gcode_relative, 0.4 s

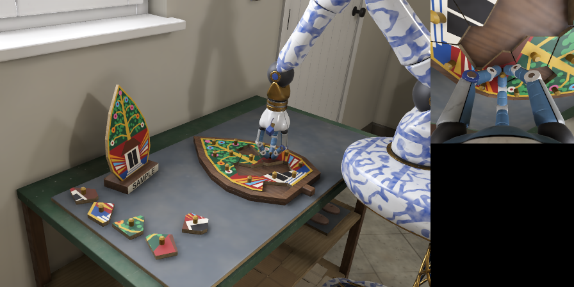R 437 104 53, -1 0 -100, 100 -10 -1, 7, tips 0 -11 146, 10 6 147, -11 6 147. Base. Camera -149 1094 653, 56 -69 -45, -75 -65 6

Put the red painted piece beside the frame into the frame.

G91 G1 X0.4 Y-1.5 Z-1.7 A0.0 B0.0 C0.0 S11.2
M100 (thumb) 0.0 -10.4 4.5
M100 (index) 13.8 6.8 6.9
M100 (middle) -15.0 7.1 6.4
